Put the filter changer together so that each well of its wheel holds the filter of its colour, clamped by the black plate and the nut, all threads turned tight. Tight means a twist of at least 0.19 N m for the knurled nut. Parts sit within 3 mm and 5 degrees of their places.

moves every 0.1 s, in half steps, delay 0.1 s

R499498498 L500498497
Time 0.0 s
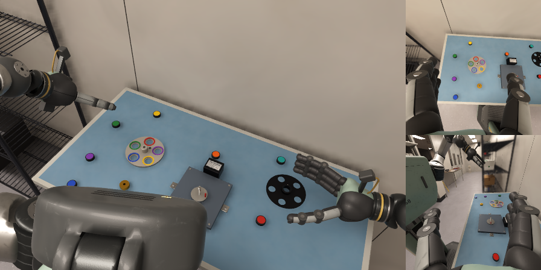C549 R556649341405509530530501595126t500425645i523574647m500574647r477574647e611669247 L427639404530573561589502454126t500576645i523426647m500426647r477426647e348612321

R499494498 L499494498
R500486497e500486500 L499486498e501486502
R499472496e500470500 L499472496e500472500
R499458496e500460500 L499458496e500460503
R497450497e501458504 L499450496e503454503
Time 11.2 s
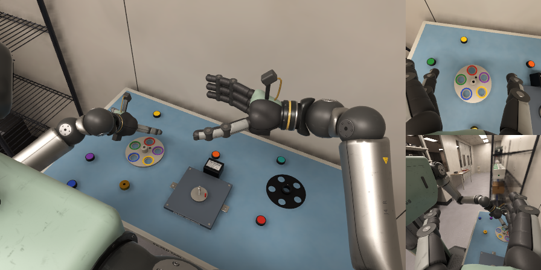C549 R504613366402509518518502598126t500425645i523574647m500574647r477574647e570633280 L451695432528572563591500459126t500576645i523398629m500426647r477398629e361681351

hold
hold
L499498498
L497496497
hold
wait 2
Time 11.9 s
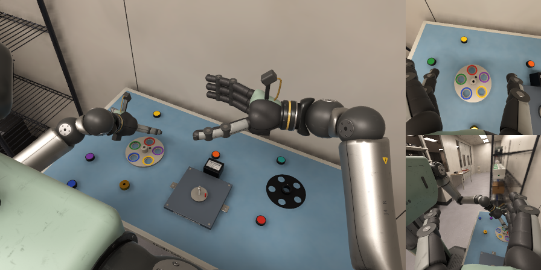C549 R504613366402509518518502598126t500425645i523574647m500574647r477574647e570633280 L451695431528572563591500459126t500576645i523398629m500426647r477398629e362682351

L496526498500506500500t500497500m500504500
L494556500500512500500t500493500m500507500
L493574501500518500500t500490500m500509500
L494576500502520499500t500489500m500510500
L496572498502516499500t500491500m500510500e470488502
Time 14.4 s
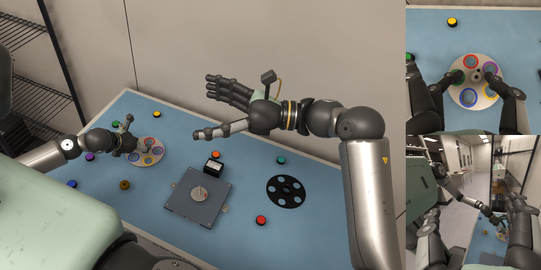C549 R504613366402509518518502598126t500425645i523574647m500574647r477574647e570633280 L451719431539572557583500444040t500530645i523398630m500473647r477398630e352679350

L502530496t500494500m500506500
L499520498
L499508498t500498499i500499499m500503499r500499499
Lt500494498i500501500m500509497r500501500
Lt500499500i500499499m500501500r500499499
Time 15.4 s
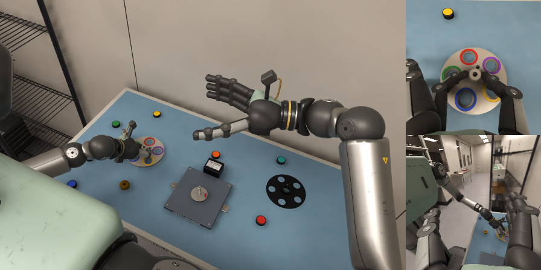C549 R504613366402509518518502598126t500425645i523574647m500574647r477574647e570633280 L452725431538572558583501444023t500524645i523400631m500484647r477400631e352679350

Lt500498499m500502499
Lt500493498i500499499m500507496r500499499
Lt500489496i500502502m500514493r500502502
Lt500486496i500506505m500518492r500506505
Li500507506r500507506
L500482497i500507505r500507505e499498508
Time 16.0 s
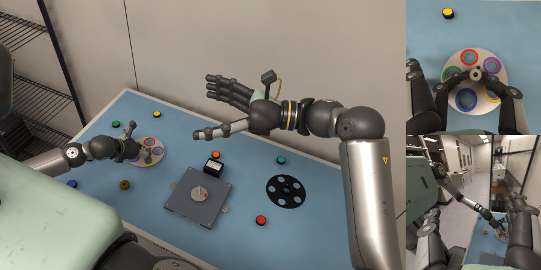C549 R504613366402509518518502598126t500425645i523574647m500574647r477574647e570633280 L452725431538572558583501444018t500523644i523403634m500487646r477403634e352679350

L505458493500502500500t500488496i500506504r500506504e501498507
L515438484500512500500i500505503r500505503e508502503
L532426470499524498500i500506504r500506504e520506502
L544428457499534498500i500506504r500506504
L552442447500538500500
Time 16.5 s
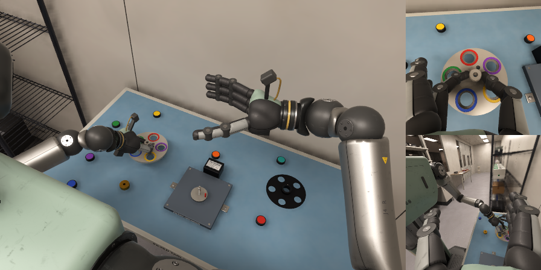C549 R504613366402509518518502598126t500425645i523574647m500574647r477574647e570633280 L457711426545572553575500434018t500522645i523413641m500487646r477413641e353679350

L558458442500538500500i500502501r500502501
L563468441497538500500
L566476441497538500500e547500531
L566482438499538498500i500501500r500501500e544496533
L564488440499538498500
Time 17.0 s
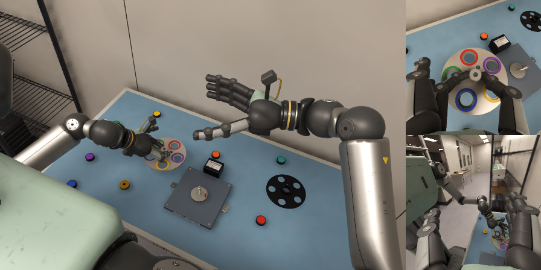C549 R504613366402509518518502598126t500425645i523574647m500574647r477574647e570633280 L476702409562572531545501410018t500522645i523416643m500487646r477416643e367681356

L564492440499540498500i500502501r500502501
L561496442500538500500i500503501r500503501
L561500442500538500500
L558506445499538498500
L555510448499538498500i500503501r500503501
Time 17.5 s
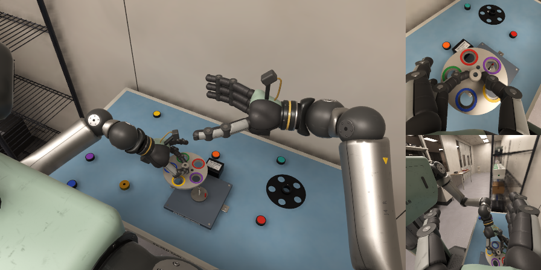C549 R504613366402509518518502598126t500425645i523574647m500574647r477574647e570633280 L492702394569572510513501401018t500522645i523420644m500487646r477420644e377680361

L547514457500538500500
L535520467500536500500
L520518480499526498500
L505508490
hold
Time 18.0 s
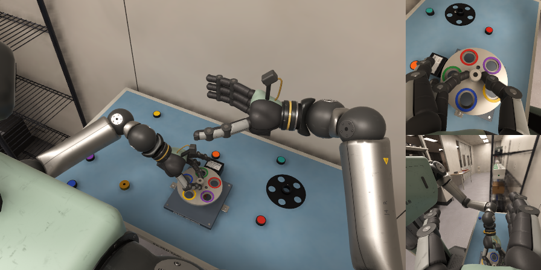C549 R505613366402509518518502598126t500425645i523574647m500574647r477574647e570633280 L503707385568572489484500401018t500522645i523422645m500487646r477422645e387678365

hold
hold
hold
L498502504503502500500
L498506507504502499500
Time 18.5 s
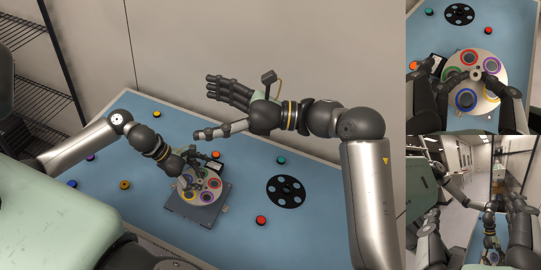C549 R504613366402509518518502598126t500425645i523574647m500574647r477574647e570633280 L503707385568572489484500401018t500522645i523422645m500487646r477422645e388678365

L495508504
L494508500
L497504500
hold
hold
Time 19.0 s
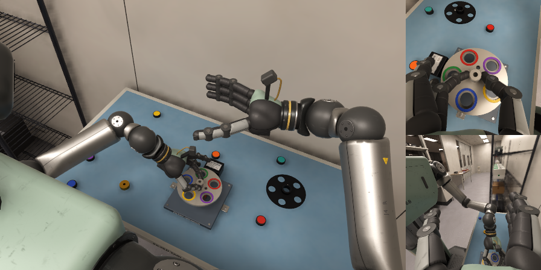C549 R504613366402509518518502598126t500425645i523574647m500574647r477574647e570633280 L502709386569572489483502402018t500522645i523422645m500487646r477422645e387678365

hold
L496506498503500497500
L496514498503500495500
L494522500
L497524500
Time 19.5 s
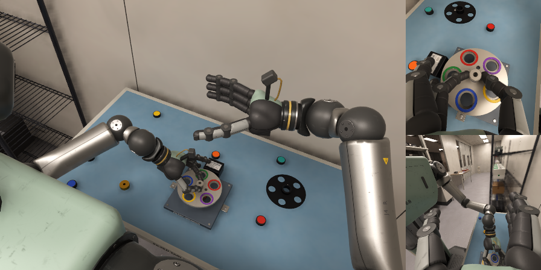C549 R504613366402509518518502598126t500425645i523574647m500574647r477574647e570633280 L503712385570571490483503402018t500522645i523422645m500487646r477422645e386679363

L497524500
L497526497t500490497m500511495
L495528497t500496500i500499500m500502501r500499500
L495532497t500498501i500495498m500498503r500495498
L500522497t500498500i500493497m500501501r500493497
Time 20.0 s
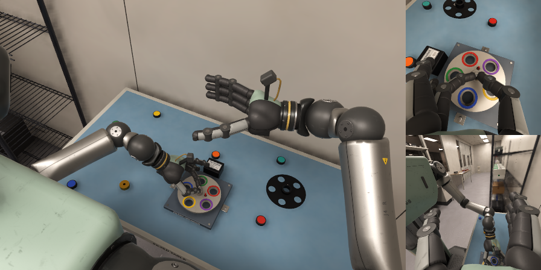C549 R504613366402509518518501598126t500425645i523574647m500574647r477574647e570633280 L502716386571570490483504402001t500516643i523421644m500497642r477421644e384680361

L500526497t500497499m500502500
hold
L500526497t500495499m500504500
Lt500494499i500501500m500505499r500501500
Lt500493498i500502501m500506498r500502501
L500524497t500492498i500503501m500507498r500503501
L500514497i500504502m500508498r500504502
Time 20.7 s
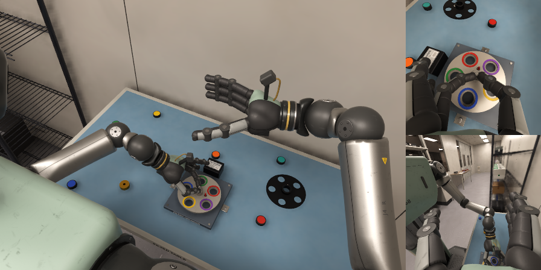C549 R504613366402509518518501598126t500425645i523574647m500574647r477574647e570633280 L502717386571569490483503402001t500516643i523417642m500498641r477417642e384680361

L500504497t500494498i500502501m500506498r500503501
L502498496t500498499i500499500m500502499r500499500
L502494496t500501500i500498499m500500499r500497499
L502486496i500498499m500499500
L502478496t500501500m500499500
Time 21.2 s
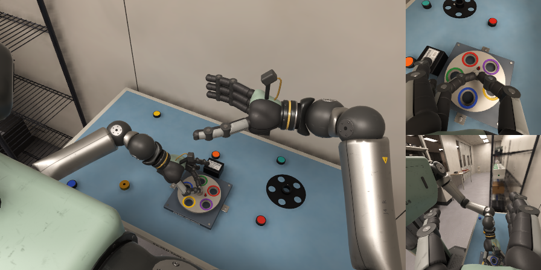C549 R504613366402509518518502598126t500425645i523574647m500574647r477574647e570633280 L502716386570571490483503402002t500517643i523418643m500497641r477418643e385680362

Lt500501500m500499500
L497494497t500503500m500498500
Lt500508501i500491495m500487503r500492495
Lt500513502i500487492m500480504r500488492
Li500487491m500481504r500487491
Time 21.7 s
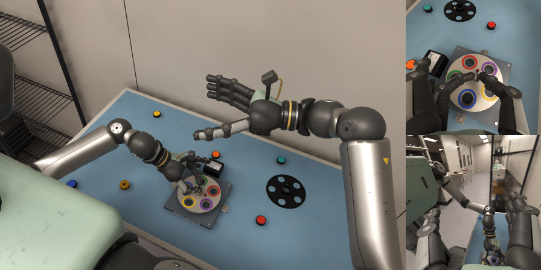C549 R504613366402509518518502598126t500425645i523574647m500574647r477574647e570633280 L503713385570571490483504402010t500521643i523415642m500493642r477415642e385680362

Lt500507501i500489492m500487502r500488491
L496500498i500492494m500493501
Lt500500501i500495496r500495496
Lt500499500i500498498
hold
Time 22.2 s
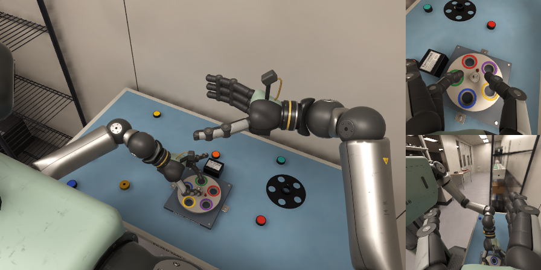C549 R504613366402509518518502598126t500425645i523574647m500574647r477574647e570633280 L502714385570571490483504402040t500530645i523398630m500473646r477398630e385680362

Li500499499r500499499
Li500497497m500499500
L510492494500498500500i500497497
L531482484498496501500
L557482472500494503500t500503500i500497497m500497500
L577490463500492503500
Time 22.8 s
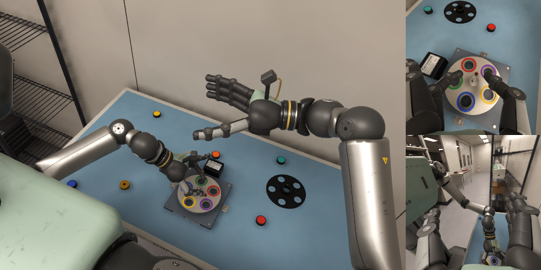C549 R504613366402509518518502598126t500425645i523574647m500574647r477574647e570633280 L506712384570571491484503401040t500530645i523400631m500472646r477398629e388680362

L588496459500492503500
L590502457500494503500
L590506457498494501500
L591512456500492500500
L587516460501492502500e566480488
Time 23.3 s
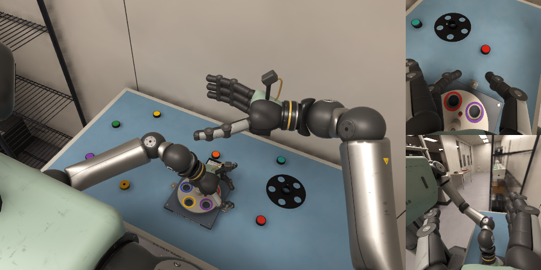C549 R504613366402509518518502598126t500425645i523574647m500574647r477574647e570633280 L530712373568573494490501400045t500532645i523400631m500470646r477397629e407678358

L581520459501494502500e566474491
L566524470500494500500e558478487
L547530478500494500500e545484488
L527524485500496500500
L509510492500498500500
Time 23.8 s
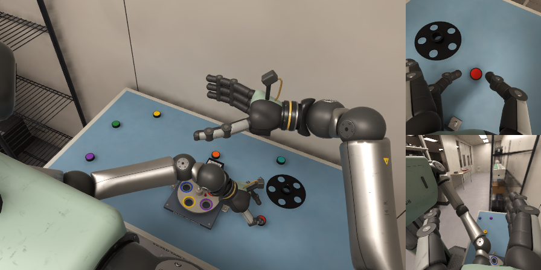C549 R505613366402509518518502598126t500425645i523574647m500574647r477574647e570633280 L550718364567574498496501400045t500532645i523400631m500470646r477397629e423673354

hold
hold
hold
L496516498
L495532497502498499500t500498500i500498498m500501500
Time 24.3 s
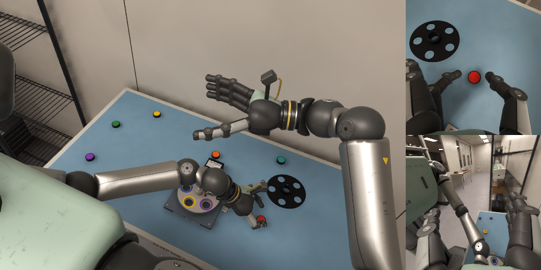C549 R504613366402509518518502598126t500425645i523574647m500574647r477574647e570633280 L552720363567574499497501400045t500532645i523400631m500470646r477397629e424673353

L495532497t500495500m500505500
L496520498
L497510500t500495500m500504500
Lm500503500r500501501
Lt500494499i500500499m500508498r500504504
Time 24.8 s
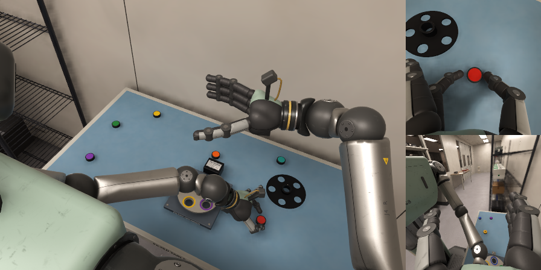C549 R504613366402509518518502598126t500425645i523574647m500574647r477574647e570633280 L551727363568574500498502400037t500528645i523400632m500474646r477397629e424673352

Lt500498500i500497497m500502500r500499500
Lt500495500m500504501r500499499
hold
Lt500496500m500504500
Lt500499500
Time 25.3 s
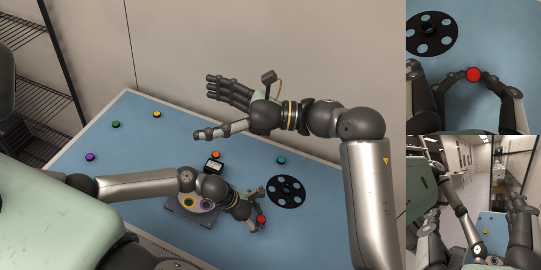C549 R504613366402509518518502598126t500425645i523574647m500574647r477574647e570633280 L551727363568574500498502400028t500523645i523402633m500478647r477399631e424673352

Lt500496499i500498498m500508497r500500499
Lt500493497i500502501m500513495r500503503
Lt500492497i500505504r500506505
L497494500t500491497i500505504m500513496r500507505
L493474501i500503502r500507505
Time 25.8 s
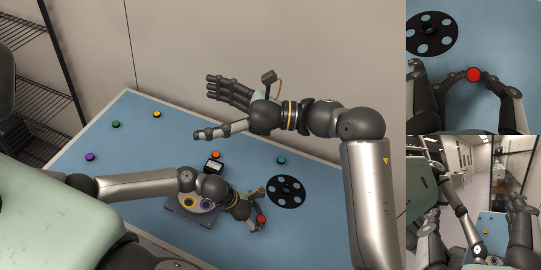C549 R504613366402509518518502598126t500425645i523574647m500574647r477574647e570633280 L551727363568574500498502400025t500523645i523406636m500480646r477402633e424673352

L488454505498498501500i500502502r500506504
L470440518497494500500i500502501r500507504e478506511
L448436529499490498500i500502501r500507504e461514513
L427448541500486500500r500507504e447520509
L415462549500484500500r500506503e440522504
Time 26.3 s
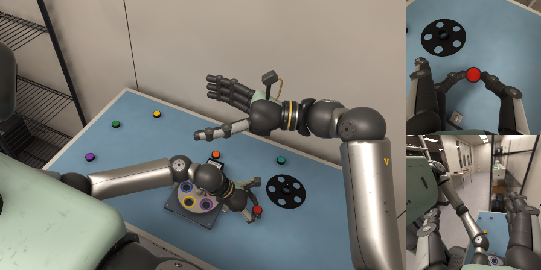C549 R505613366402509518518502598126t500425645i523574647m500574647r477574647e570633280 L545715367568574502502501400025t500522645i523413641m500480646r477413641e418676354

L411482553500484500500e436522502
L412494551500486500500r500504502e438520501
L417506550500486500500r500504502e438516501
L424516544500486500500e440512501
L444528533500486500500
